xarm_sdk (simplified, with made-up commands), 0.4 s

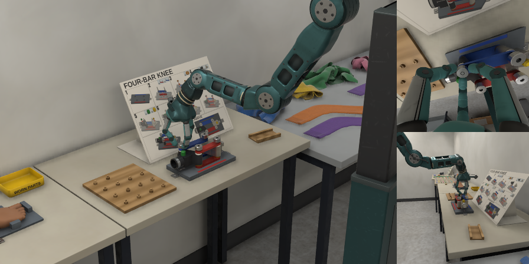R 576 52 96, 0 0 -100, -85 -53 0, 26, tips 0 -23 151, 19 11 152, -17 10 151. Base. Camera -677 1552 1052, 56 -71 -42, -79 -62 -1
arm.set_servo_cartesian([576.2, 52.2, 96.3, -179.9, 0.1, -58.3])
arm.set_gripper_position(148)
arm.move_thumb(0.0, -22.6, 151.3)
arm.move_index(18.6, 10.7, 152.2)
arm.move_middle(-16.8, 9.7, 151.0)
base.move(0.0, 0.0, 0.0)

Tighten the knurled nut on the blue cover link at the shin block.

arm.set_servo_cartesian([576.0, 51.4, 106.1, -179.9, 0.1, -58.5])
arm.set_gripper_position(142)
arm.move_thumb(0.0, -21.6, 151.0)
arm.move_index(18.9, 11.0, 152.2)
arm.move_middle(-14.9, 8.6, 150.0)
